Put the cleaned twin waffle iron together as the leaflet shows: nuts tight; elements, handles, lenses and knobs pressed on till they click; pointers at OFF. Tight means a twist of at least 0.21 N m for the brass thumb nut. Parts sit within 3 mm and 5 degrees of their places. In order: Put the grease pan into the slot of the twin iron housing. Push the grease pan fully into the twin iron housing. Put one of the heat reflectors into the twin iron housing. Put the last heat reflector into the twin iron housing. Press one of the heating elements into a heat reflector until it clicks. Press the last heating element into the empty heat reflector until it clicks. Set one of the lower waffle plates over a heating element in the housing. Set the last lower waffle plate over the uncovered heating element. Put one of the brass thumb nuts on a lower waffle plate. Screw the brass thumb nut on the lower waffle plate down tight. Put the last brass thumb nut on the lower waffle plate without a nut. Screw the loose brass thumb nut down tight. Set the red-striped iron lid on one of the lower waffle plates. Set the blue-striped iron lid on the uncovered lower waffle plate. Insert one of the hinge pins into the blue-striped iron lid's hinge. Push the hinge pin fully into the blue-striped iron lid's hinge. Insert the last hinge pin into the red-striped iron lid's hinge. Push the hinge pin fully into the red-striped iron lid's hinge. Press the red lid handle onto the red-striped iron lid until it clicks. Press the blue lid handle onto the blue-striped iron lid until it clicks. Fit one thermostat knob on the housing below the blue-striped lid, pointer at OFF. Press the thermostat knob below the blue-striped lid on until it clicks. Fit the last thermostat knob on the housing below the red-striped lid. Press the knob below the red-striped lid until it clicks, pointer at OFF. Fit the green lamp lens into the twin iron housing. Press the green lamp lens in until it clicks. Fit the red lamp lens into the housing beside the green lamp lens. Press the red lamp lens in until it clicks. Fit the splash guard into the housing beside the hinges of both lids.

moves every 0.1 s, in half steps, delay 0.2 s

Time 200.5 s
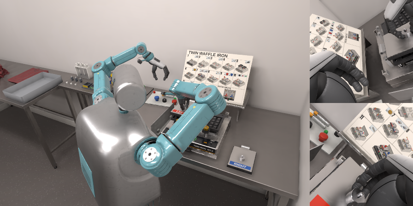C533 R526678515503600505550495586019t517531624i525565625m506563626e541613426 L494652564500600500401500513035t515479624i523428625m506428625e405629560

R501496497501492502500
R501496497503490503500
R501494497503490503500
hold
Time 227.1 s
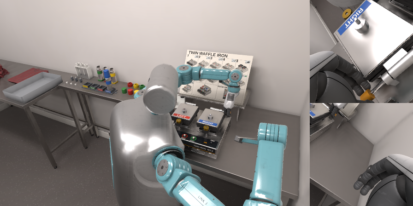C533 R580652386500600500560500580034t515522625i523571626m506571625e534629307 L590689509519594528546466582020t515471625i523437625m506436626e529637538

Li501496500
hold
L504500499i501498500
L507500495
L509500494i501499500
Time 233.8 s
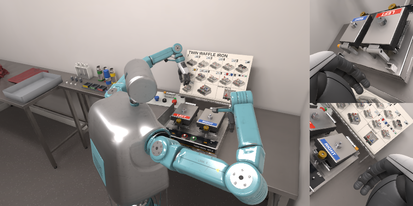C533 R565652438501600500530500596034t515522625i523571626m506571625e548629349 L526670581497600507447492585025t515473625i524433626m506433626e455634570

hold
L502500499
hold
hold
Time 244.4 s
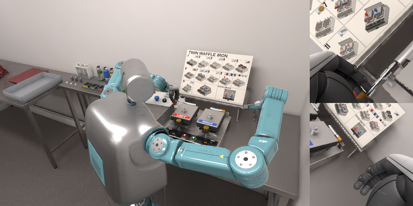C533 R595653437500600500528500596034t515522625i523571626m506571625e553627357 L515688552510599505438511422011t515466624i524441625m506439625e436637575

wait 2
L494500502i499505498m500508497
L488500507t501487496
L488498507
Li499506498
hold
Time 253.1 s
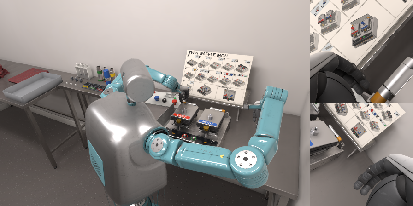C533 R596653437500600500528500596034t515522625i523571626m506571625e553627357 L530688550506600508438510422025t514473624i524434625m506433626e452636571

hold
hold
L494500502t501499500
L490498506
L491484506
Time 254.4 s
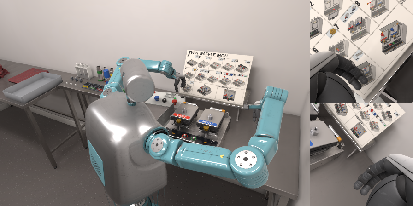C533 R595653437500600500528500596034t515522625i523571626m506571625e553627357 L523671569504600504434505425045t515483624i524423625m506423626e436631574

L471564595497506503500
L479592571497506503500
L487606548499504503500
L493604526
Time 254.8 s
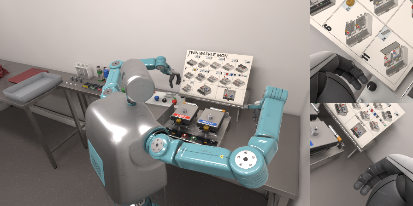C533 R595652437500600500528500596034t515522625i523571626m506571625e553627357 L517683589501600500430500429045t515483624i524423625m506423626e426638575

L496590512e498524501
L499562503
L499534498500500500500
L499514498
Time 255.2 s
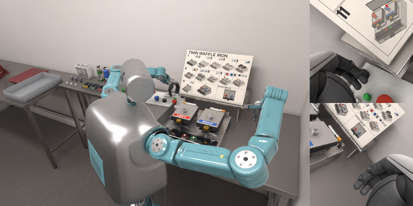C533 R595652437500600500528500596034t515522625i523571626m506571625e553627357 L516702593500600500429500429045t515483624i524423625m506423626e426644576

L500504500
hold
hold
L502516499
L502532499
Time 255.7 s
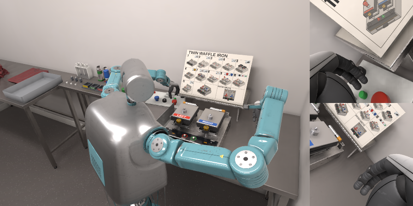C533 R595653437500600500528500596034t515522625i523571626m506571625e553627357 L516704593500600500429500429045t515483624i524423625m506423626e426645576

L503538501
L501536502
L500532500
L499526498t500497500i500503500m500503500
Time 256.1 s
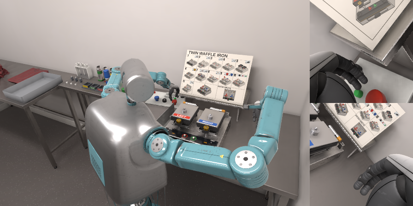C533 R595653437500600500528500596034t515522625i523571626m506571625e553627357 L516710593500600500429500429045t515483624i524423625m506423626e427647576

L500516500t500491500i500508500m500509500
Lt500488500i500512500m500512500
Lt500497500i500501500m500502499
L502500499t501486496i499506498m500506497
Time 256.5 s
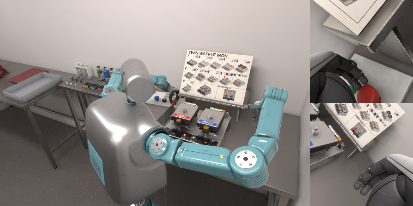C533 R595653437500600500528500596034t515522625i523571626m506571625e553627357 L516715593500600500429500429036t515479624i524428625m506428626e427649576

Lt503471490i498511496m499512494
Lt504464486i498518495m499517493
L500496500t503467487m499517493
L500480500t503466487i498519495m500519493
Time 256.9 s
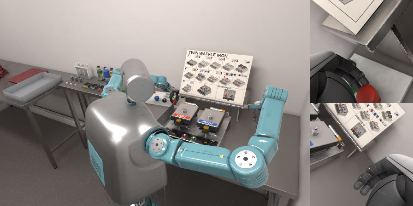C533 R595653437500600500528500596034t515522625i523571626m506571625e553627357 L517715592500600500429500429029t516474623i523430625m506430625e428649576

L500460500
L500436500
L499412498t504465486e489464500
L500392489
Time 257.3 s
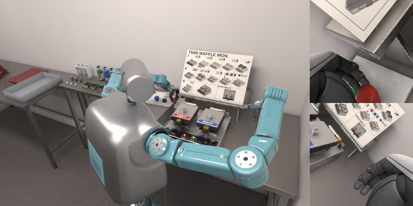C533 R595653437500600500528500596034t515522625i523571626m506571625e553627357 L516709592500600500429500429028t515474624i524431625m507431625e426647576

L502384473
L507390448
L511404425
L514426404e533458496
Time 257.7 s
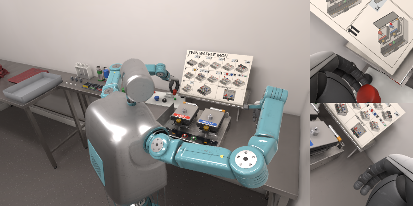C533 R595652437500600500528500596034t515522625i523571626m506571625e553627357 L517686588500600500429500429028t515474624i524431625m507431625e426638575

L515444391
L515460382
L516472377
L517484375
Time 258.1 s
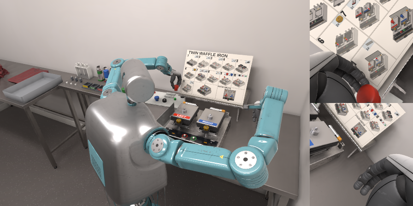C533 R596653437500600500528500596034t515522625i523571626m506571625e553627357 L520671567500600500429500429028t515474624i524431625m507431625e434630574

L517492375e578468475
L517500375e585466466
L515504376e589468458
L514508389
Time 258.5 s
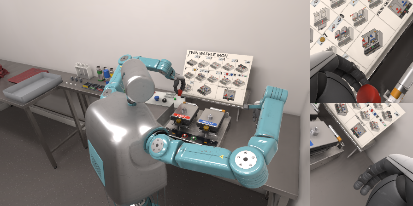C533 R596652437500600500528500596034t515522625i523571626m506571625e553627357 L523668540500600500429500429028t515474624i524431625m507431625e451624568

L511508409
L508508439
L504506466
L501504487
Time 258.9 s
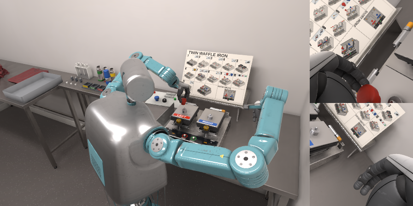C533 R596653437500600500528500596034t515522625i523571626m506571625e553627357 L525669518500600500429500429028t515474624i524431625m507431625e466620560

L501500497500500500500
hold
hold
hold
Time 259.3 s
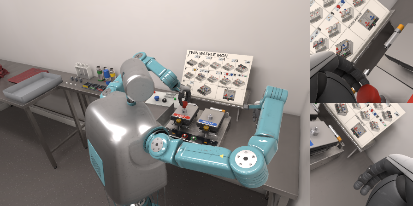C533 R595653437500600500528500596034t515522625i523571626m506571625e553627357 L526670515500600500429500429028t515474624i524431625m507431625e468620559

L501502502497500499500
L501506502495500498500
L501508502
L500510500
L499512498
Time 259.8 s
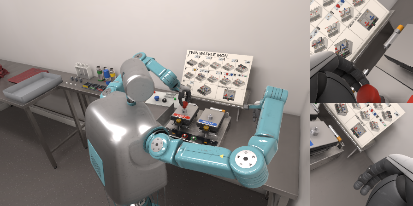C533 R595652437500600500528500596034t515522625i523571626m506571625e553627357 L526671515501600498429499429028t515474624i524431625m507431625e467621560

L500512500
L500512500
L500512500
L500510500
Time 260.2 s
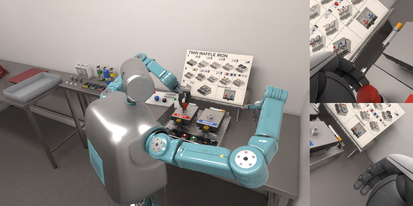C533 R595653437500600500528500596034t515522625i523571626m506571625e553627357 L526674515501600498430499429028t515474624i524431625m507431625e468623560

L500510500
L500512500
L500516500
L500520500
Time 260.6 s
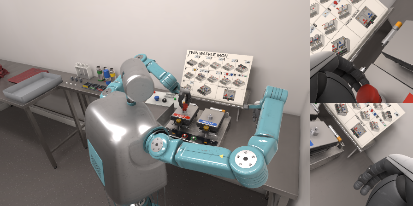C533 R595652437500600500528500596034t515522625i523571626m506571625e553627357 L526675515502600498430500429028t515474624i524431625m507431625e468623560

L498524501
L498530501
L500534500
L498538501
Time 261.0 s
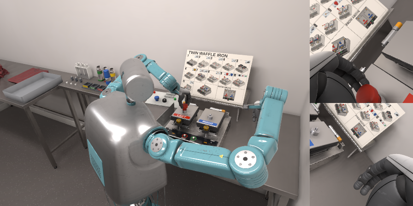C533 R595652437500600500528500596034t515522625i523571626m506571625e553627357 L526675515503600498430501429028t515474624i524431625m507431625e468624560

L500540500
L503502501499500503500
L501500502
R503500501
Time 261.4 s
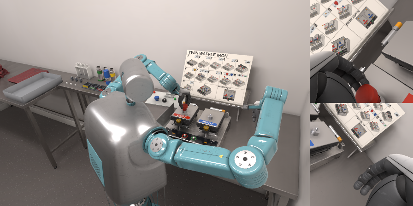C533 R595653437500600500528500596034t515522625i523571626m506571625e553627357 L526675515502600498430500429028t515474624i524431625m507431625e468624560

hold
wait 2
L500500500500500500500
hold
hold
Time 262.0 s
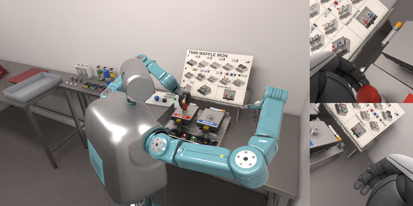C533 R596653437500600500528500596034t515522625i523571626m506571625e553627357 L526675515503600498430500429028t515475624i524431625m506431625e468624560

hold
Lt502475492i499511497m499512496
Lt500494499i500503499m500503499
Lt500501500i500499500m500499500
Lt500501500i500499500m500499500
Lt500501500i499498500m500498500
Lt500502500i500498500m500498500
Lt500508500i500493500m500493500
Li500493500m500493500
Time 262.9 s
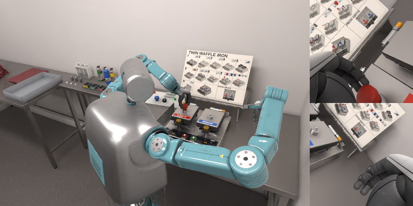C533 R596653437500600500528500596034t515522625i523571626m506571625e553627357 L526675515502600498430500429034t515477624i524429625m507428625e468624560

Lt500505500i500496500m500496500
Lt500501500
L500496500t500499500i500501500m500501500
L498480501499500503500
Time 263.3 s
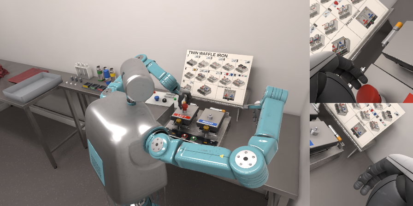C533 R596653437500600500528500596034t515522625i523571626m506571625e553627357 L526675515502600498430500429046t515484624i524423625m507423625e468624560

L492466507499498503500t501500500i500499500m500499500
L483466533501492502500i500499500m500499500
L471480563501486502500
L458502594501478502500
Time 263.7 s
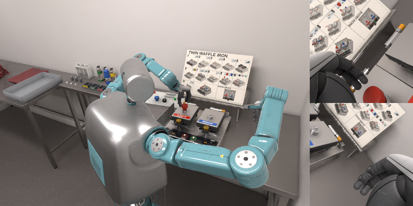C533 R596653437500600500528500596034t515522625i523571626m506571625e553627357 L524669518501600498432499427046t515483624i524423625m507422625e465622561

L448522613500472500500e411526546
L447534620500472500500e401532544
L446542618501472502500e406534533
L448546618501472502500e410540523
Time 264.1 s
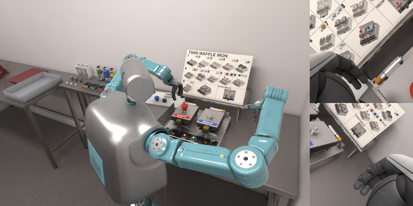C533 R596653437500600500528500596034t515522625i523571626m506571625e553627357 L515673541501600498446499416046t516484624i524423625m507422625e446627571

Re503504501 L448548618503472501500e414538517
L447548616503472501500
L446550614501474502500
L449554615501474502500
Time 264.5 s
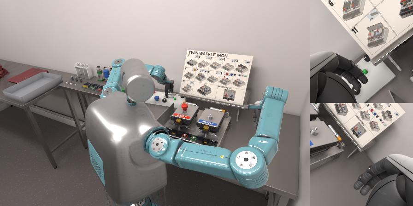C533 R596652437500600500528500596034t515522625i523571626m506571625e553627357 L503683567501600498465499406046t516484624i524423625m507422625e427635575

L451554614503472501500
L448554613503472501500
L449554611501474502500
L456550601500476500500e480510497
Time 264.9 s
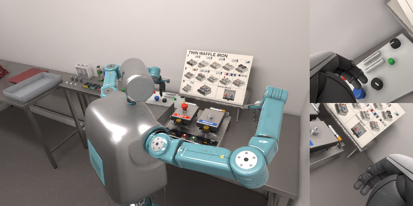C533 R596653437500600500528500596034t515522625i523571626m506571625e553627357 L492694591500600499484499401046t516484624i524423625m507422625e415642574

Re498494501 L464542583502480499500e488504498
L476526555502488499500
L486514529500494500500
hold
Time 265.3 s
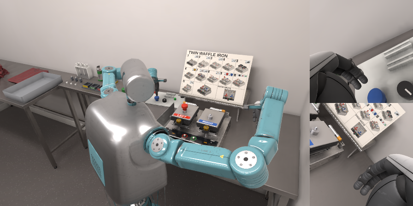C533 R596652437500600500528500596034t515522625i523571626m506571625e553627357 L484703609499600498499498400046t516484624i524423625m507422625e412644574

L501502502502498499500
L502500499
hold
hold
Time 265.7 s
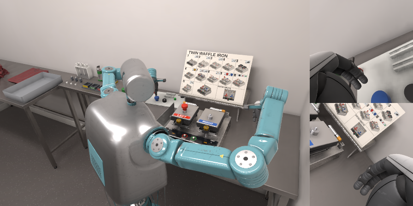C533 R596653437500600500528500596034t515522625i523571626m506571625e553627357 L483704611500600499500499400046t516484624i524423625m507422625e412644574

hold
L502500499
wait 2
L503516501
L503530501
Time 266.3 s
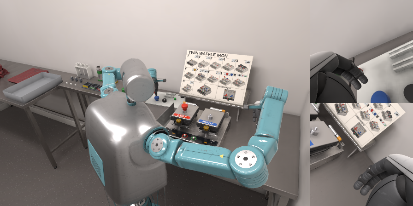C533 R596653437500600500528500596034t515522625i523571626m506571625e553627357 L484704611500600499500499400046t516484624i524423625m507422625e412644574

L503536501503500501500
L502536499
L500532500
L498526501t500497500i500503500m500503500
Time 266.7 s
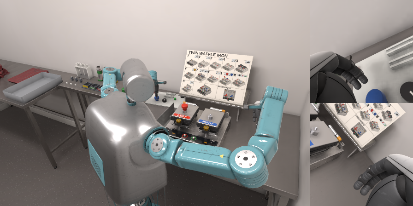C533 R596653437500600500528500596034t515522625i523571626m506571625e553627357 L484710611499600500500500400046t516484624i524423625m507422625e414646574

L500516500t500492500i500508500m500508500
L500508500t500488500i500512500m500512500
Lt500497500i500501500m500501500
Lt501486497i499506499m500506498
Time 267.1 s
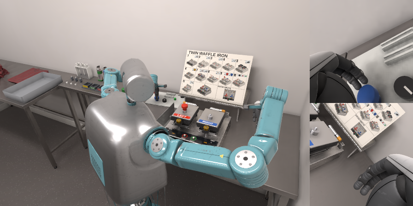C533 R596653437500600500528500596034t515522625i523571626m506571625e553627357 L484715611499600500500500400037t516479624i524427625m507427625e414647575

Lt502472491i498511497m499511495
Lt503464486i498518495m499518493
L500496500i498518494
L501482497t504466486i498520494m499520493
